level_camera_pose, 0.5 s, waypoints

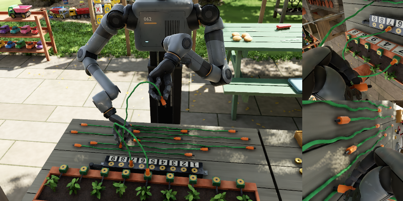R -173 840 902, -6 77 -64, 97 19 14, 5, tips 16 33 123, 24 56 125, 6 54 124, -13 40 59. L 20 513 781, 5 48 -88, 91 -39 -17, 5, tips 16 -34 124, 24 -57 125, 6 -53 124, -14 -42 57. Base. Camera 879, -2 56 83, 100 4 0
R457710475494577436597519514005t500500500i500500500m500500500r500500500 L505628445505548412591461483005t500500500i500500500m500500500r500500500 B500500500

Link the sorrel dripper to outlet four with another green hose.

R457693471501576435598513517000t504525490i499486494m500488494r500502498 L506650448501554416594471483000t503480493i499511496m500508496r500501500
